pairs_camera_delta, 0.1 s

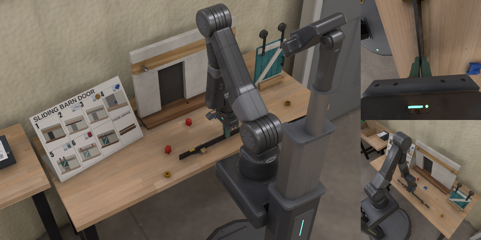R 205 62 1990, 5 73 68, -51 -57 65, 5. Base. Camera 1430, -4 -74 -67

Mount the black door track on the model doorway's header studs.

position x=-2 y=-16 z=-13 rotation rx=+0.1 ry=+0.0 rz=+0.0 grip=-5 | base forward=+0 left=+0 turn_left=+0.0
